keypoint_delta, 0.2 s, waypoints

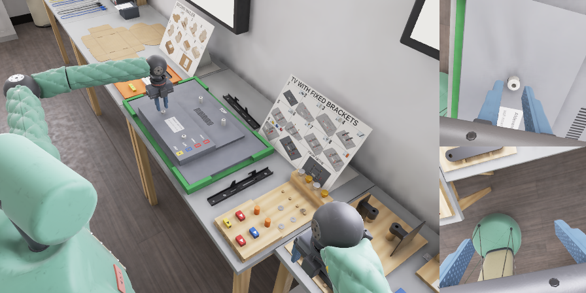R 210 729 335, 0 100 0, 54 0 -84, 110. L -260 929 1224, 0 100 0, 84 0 54, 27. Camera 1019, 0 69 72, 100 0 0

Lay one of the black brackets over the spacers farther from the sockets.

R500500500 L528488507501499500501499501
